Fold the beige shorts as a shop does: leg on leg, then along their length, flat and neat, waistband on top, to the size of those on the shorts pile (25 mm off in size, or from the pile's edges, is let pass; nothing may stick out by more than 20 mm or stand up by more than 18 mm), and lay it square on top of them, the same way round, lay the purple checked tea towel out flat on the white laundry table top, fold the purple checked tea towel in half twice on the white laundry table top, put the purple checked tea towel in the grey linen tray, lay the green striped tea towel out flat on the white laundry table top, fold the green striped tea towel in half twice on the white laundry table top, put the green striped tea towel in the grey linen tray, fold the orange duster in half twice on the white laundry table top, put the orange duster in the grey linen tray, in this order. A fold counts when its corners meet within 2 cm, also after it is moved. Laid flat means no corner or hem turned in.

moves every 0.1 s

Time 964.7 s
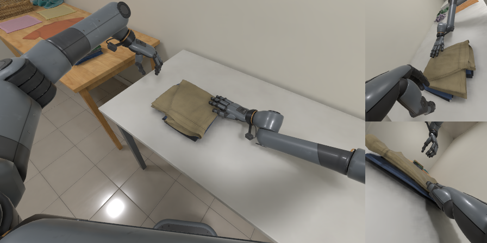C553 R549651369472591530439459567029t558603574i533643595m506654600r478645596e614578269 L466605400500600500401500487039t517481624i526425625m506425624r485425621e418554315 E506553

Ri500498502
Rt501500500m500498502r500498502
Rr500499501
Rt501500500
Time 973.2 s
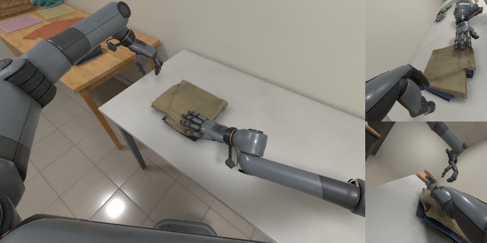C553 R517640336468591527429458557027t558603574i533640600m506653602r478645596e616585255 L466605400500600500401500487039t517481624i526425625m506425624r485425621e418554315 E506553

R493499505r500499501
R485499511
R477498517500501500500
R473498520
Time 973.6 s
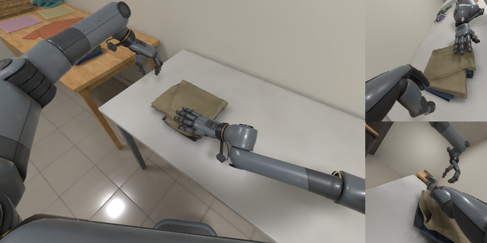C553 R509640342468591527430458558027t558603574i533640600m506653602r478644597e612589260 L466605400500600500401500487039t517481624i526425625m506425624r485425621e418554315 E506553

R474498520
R477498518e483504523
R481498514
R485498511500500501500
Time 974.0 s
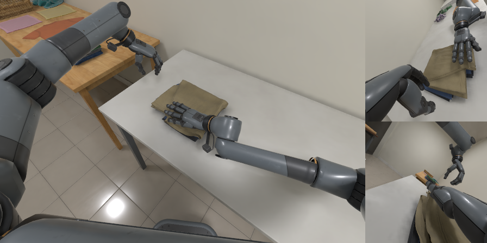C553 R500639349468591527430458558027t558603574i533640600m506653602r478644597e605591270 L466605400500600500401500487039t517481624i526425625m506425624r485425621e418554315 E506553

R489500508
R492501505
R497504502
R499509501
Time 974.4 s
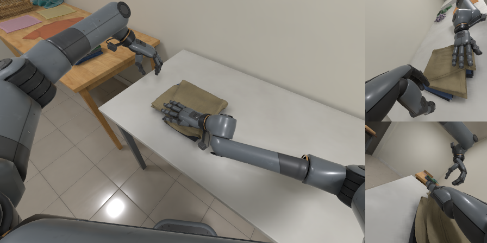C553 R497640351467591526430458558027t558603574i533640600m506653602r478644597e601592273 L466605400500600500401500487039t517481624i526425625m506425624r485425621e418554315 E506553

R500511500
R501510500
R501506500500501500500
hold
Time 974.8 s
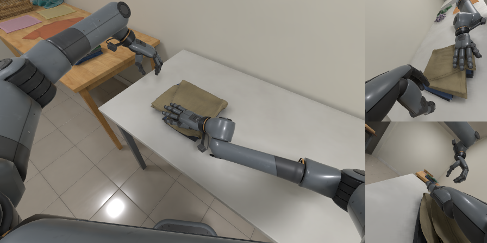C553 R497644351468591527430458558027t558603574i533640600m506653602r478644597e600595271 L466605400500600500401500487039t517481624i526425625m506425624r485425621e418554315 E506553

hold
hold
hold
R500502500
R500504500
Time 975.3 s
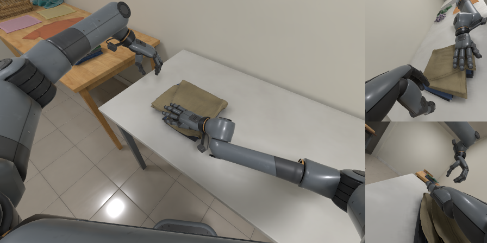C553 R497645351468591527430458558027t558603574i533640600m506653602r478644597e600595271 L466605400500600500401500487039t517481624i526425625m506425624r485425621e418554315 E506553

R500505500
R500505500
R500504500
R500504500
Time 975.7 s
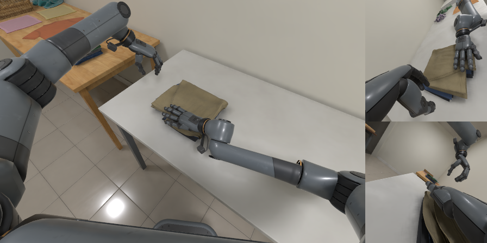C553 R497646351467591527430458558027t558603574i533640600m506653602r478644597e599596271 L466605400500600500401500487039t517481624i526425625m506425624r485425621e418554315 E506553

R500504499
R500505499
R500505500
R500504500
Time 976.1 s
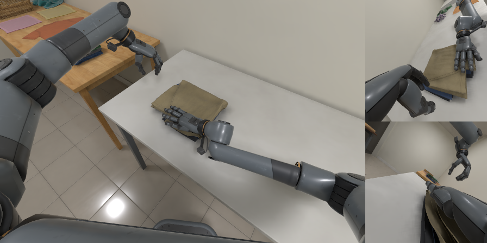C553 R497649351467591527430458558027t558603574i533640600m506653602r478645597e598598270 L466605400500600500401500487039t517481624i526425625m506425624r485425621e418554315 E506553

R500504500
R500505500
R500505500
R501505500r500499501
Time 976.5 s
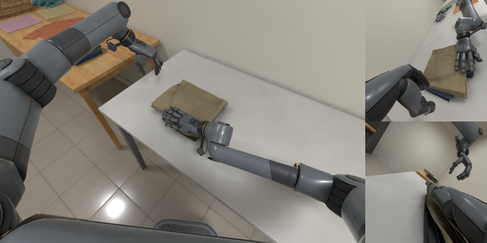C553 R497650351467591527430458558027t558603574i533640600m506653601r478645596e597599270 L466605400500600500401500487039t517481624i526425625m506425624r485425621e418554315 E506553

R501505500
R500505500i500503495
Rr500498502
R500502500i501504494
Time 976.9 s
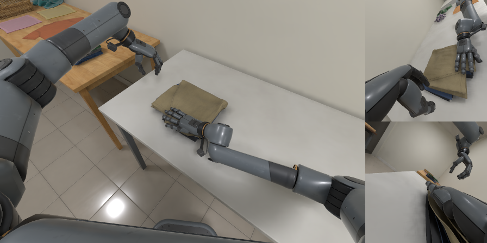C553 R497652351467590527431457558027t558603574i533641599m506653601r478645596e597600269 L466605400500600500401500487039t517481624i526425625m506425624r485425621e418554315 E506553

Ri501504494r500498503
Ri501504493r500498503
Ri500503494r500497503
Ri500502497
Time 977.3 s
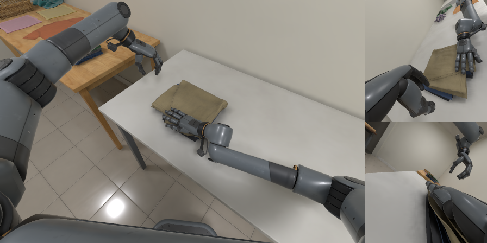C553 R497652351467590527431457558029t558603574i533643596m506653601r478645597e597600269 L466605400500600500401500487039t517481624i526425625m506425624r485425621e418554315 E506553

Rr500497503
Ri500501498m500499501
Ri500501498
Ri500501498
R500499500i500501498
R500493500i500502497
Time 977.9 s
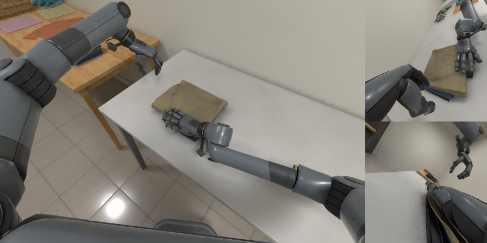C553 R497652351467591527431458558027t558603574i533641599m506653602r478644597e597600269 L466605400500600500401500487039t517481624i526425625m506425624r485425621e418554315 E506553

R500486500
R500482500r500499501
R500481500500499500500i500502497m500500499r500501499
R500481500r500502498
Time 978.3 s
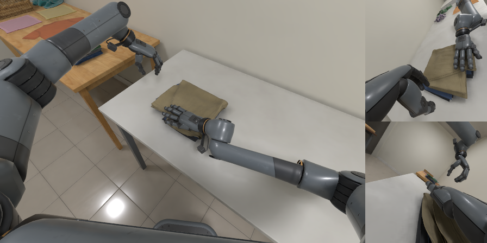C553 R497645351467591527430458558027t558603574i533641599m506652602r478642599e600596271 L466605400500600500401500487039t517481624i526425625m506425624r485425621e418554315 E506553

R500483500
R499489500m500501500
R500496500
hold
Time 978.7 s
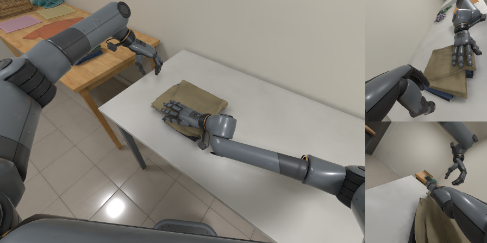C553 R497640351467591527430458558027t558603574i533640600m506654601r478644597e601593273 L466605400500600500401500487039t517481624i526425625m506425624r485425621e418554315 E506553

hold
R494499508
R487498517
R480497525
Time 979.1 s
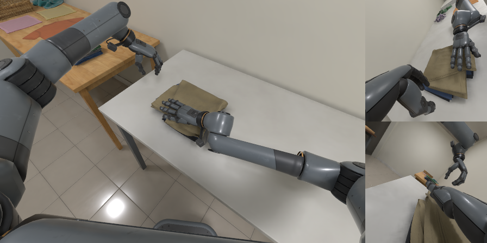C553 R494639355467591527430458558027t558603574i533640600m506653602r478644597e598592276 L466605400500600500401500487039t517481624i526425625m506425624r485425621e418554315 E506553

R477497530
R479497528
R483498522
R488498516
